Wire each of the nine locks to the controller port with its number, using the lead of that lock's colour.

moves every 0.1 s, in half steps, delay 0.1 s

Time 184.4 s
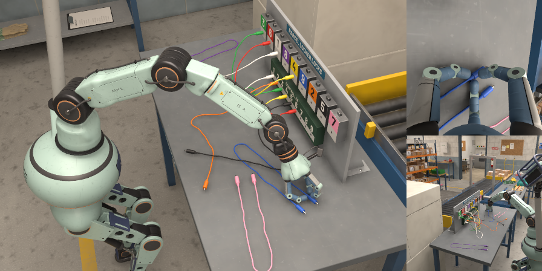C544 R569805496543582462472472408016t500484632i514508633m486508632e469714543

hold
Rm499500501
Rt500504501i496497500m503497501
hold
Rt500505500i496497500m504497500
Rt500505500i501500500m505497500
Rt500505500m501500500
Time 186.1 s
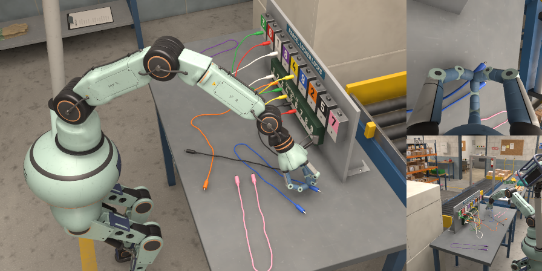C544 R567793500551580468483473405002t500491633i505503630m491506633e464705545

R479462557502462502500t500507495i495497497m509494493
R482478559503464504500t500508495
R482484559502464502500t500508494i494496495m511492491
R480488561500462498500t500509494i493496495
R482492561499462496500t500509493m512491490
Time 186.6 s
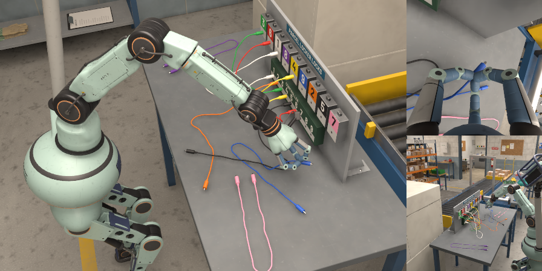C544 R562784517559580488516474405001t500491633i505503630m492506633e455692548

R484498563497464494500t500510493i492495494
R486502562497466494500i491494493m513491488
R490504564495466493500t500511492m514490488
R494510563495466491500i490494492m515490487
R504516560496468488500t500512491
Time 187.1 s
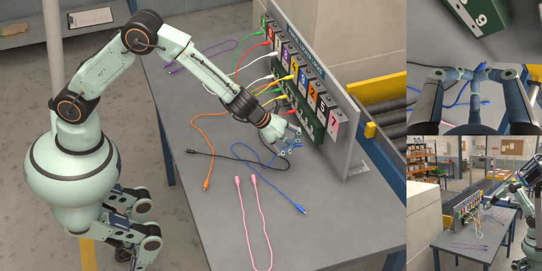C544 R559784535565576506544469416001t500491633i505503630m492506633e451687552

R513520553500468488500t500510493i493495494m512491490
R523524539501476490500
R528522527501486494500t500511492i491494493m513490488
R520514516t500510493i492495494m512491490
hold
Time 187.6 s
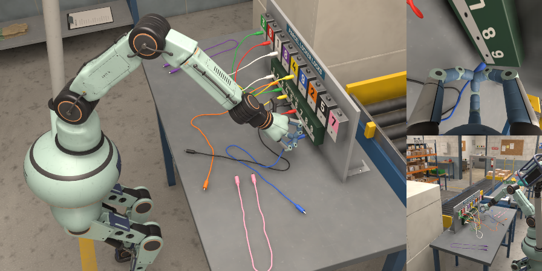C544 R564789546569570519557464426001t500491633i505503630m492507633e455691552

hold
hold
hold
hold
hold
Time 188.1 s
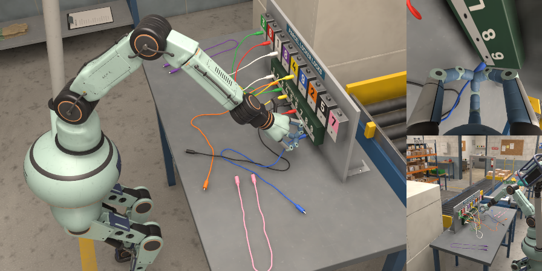C544 R564790546569570519557464426001t500491633i505503630m492507634e456692552

hold
hold
hold
hold
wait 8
R503502504499502504500
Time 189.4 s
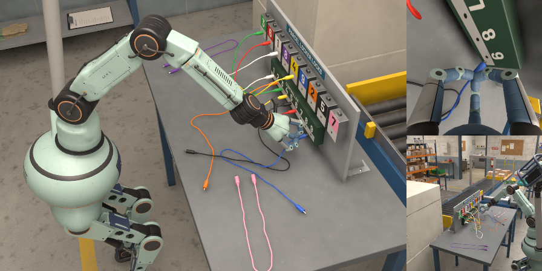C544 R564790546569570519557464426001t500491633i505503630m492507634e456692552

R505502507497504508500
R507502509497504508500
R507500507499504506500
R506498503499504504500
R506500501
